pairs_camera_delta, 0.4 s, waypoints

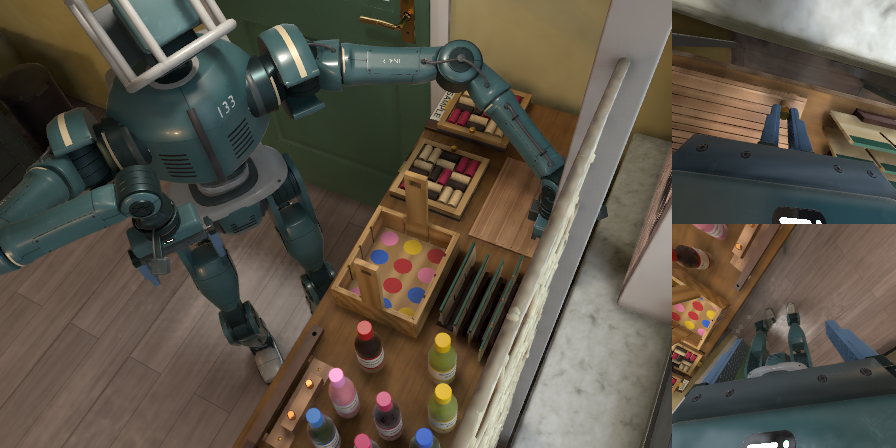R -257 68 1050, 13 55 82, -90 42 -13, 110. L 457 34 1330, 13 53 84, -47 78 -42, 12. Base. Camera 1221, -13 -55 -82

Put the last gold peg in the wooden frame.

L: position x=-3 y=-14 z=-20 grip=-12 | base forward=+0 left=+0 turn_left=+0.0
